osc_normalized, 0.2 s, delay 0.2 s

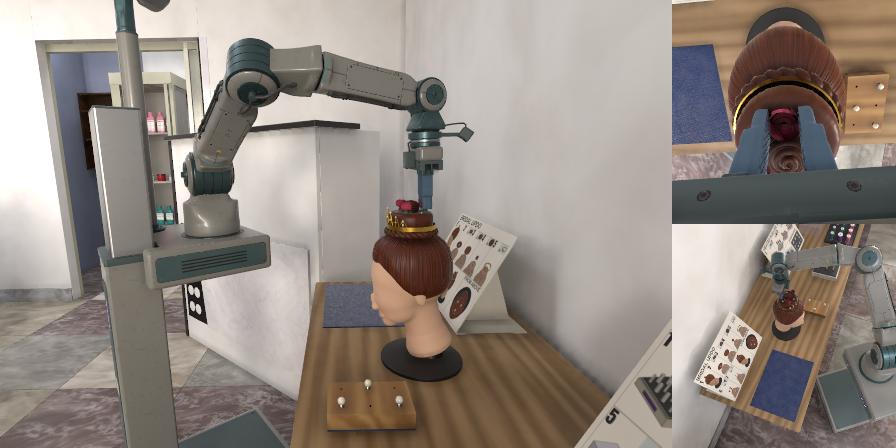R 384 -464 1079, 3 -1 -100, -57 -82 -1, 22. Camera -260 -1018 1183, 58 80 -18, 81 -59 -2

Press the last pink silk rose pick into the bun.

[0.000, 0.000, 0.000, 0.000, 0.000, 0.000, 0.38]
